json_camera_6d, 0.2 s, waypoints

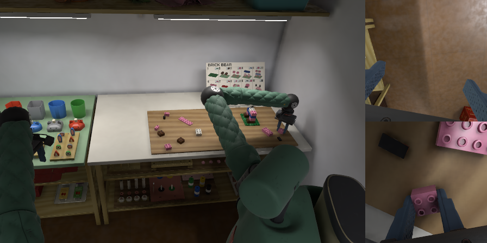R 607 53 1784, -6 81 58, -80 -39 46, 31. L -516 168 998, -5 81 58, -18 56 -81, 110. Base. Camera 1071, 6 -81 -58
{"right": {"position": [0.607, 0.053, 1.784], "rotation": [-0.603, 0.437, -0.667, -0.795, -0.390, 0.464], "gripper": 0.031}, "left": {"position": [-0.516, 0.168, 0.998], "rotation": [0.982, 0.149, -0.117, -0.181, 0.563, -0.807], "gripper": 0.110}, "base": [0.000, 0.000, 0.000]}

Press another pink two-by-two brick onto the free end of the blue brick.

{"right": {"position": [0.600, 0.018, 1.769], "rotation": [-0.596, 0.441, -0.671, -0.801, -0.388, 0.457], "gripper": 0.000}, "left": {"position": [-0.516, 0.168, 0.998], "rotation": [0.982, 0.150, -0.116, -0.181, 0.563, -0.806], "gripper": 0.110}, "base": [0.000, 0.000, 0.000]}
